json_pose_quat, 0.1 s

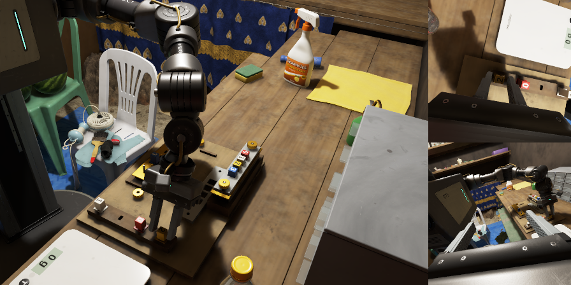R 364 -262 331, -4 98 -20, 100 3 -2, 110. L 663 35 56, 10 -42 -90, -97 -24 0, 33. Camera 1031 -273 655, -49 62 -61, 76 65 5
{"right": {"position": [0.364, -0.262, 0.331], "rotation": [0.460, -0.541, -0.553, -0.436], "gripper": 0.110}, "left": {"position": [0.663, 0.035, 0.056], "rotation": [0.137, 0.768, -0.601, 0.175], "gripper": 0.033}}

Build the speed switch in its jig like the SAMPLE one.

{"right": {"position": [0.364, -0.262, 0.332]}, "left": {"position": [0.663, 0.035, 0.052]}}
